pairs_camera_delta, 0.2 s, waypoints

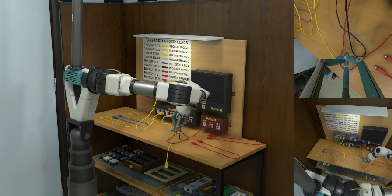R 157 192 2110, -27 81 52, 60 56 -57, 23, tips 0 13 194, -7 -16 193, 23 0 189. Base. Camera 717, -1 -97 -23

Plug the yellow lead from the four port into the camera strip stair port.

position x=-4 y=-1 z=+3 grip=+24 thumb thumb_x=+0 thumb_y=+12 thumb_z=-6 index index_x=-21 index_y=+0 index_z=-11 middle middle_x=+4 middle_y=-16 middle_z=-6 | base forward=+0 left=+0 turn_left=+0.0
